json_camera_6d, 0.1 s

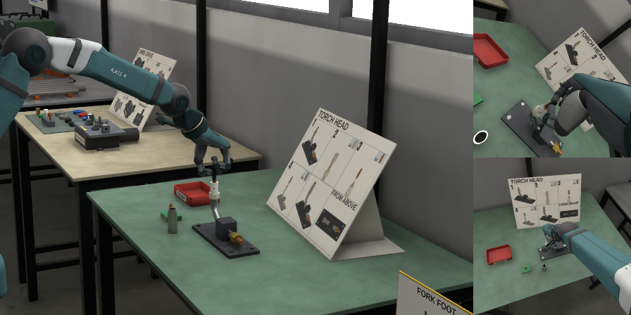R -56 49 1910, 0 96 26, 83 -14 53, 1, tips 19 37 104, 18 61 107, 7 45 69. Camera 693, 1 -97 -26
{"arm": {"position": [-0.056, 0.049, 1.910], "rotation": [-0.553, -0.223, 0.803, 0.833, -0.142, 0.534], "gripper": 0.001, "thumb": [0.019, 0.037, 0.104], "index": [0.018, 0.061, 0.107], "middle": [0.007, 0.045, 0.069]}}

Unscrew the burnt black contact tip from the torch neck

{"arm": {"position": [-0.056, 0.049, 1.910], "rotation": [-0.553, -0.223, 0.803, 0.833, -0.142, 0.535], "gripper": 0.000, "thumb": [0.018, 0.045, 0.102], "index": [0.020, 0.051, 0.105], "middle": [0.007, 0.045, 0.068]}}
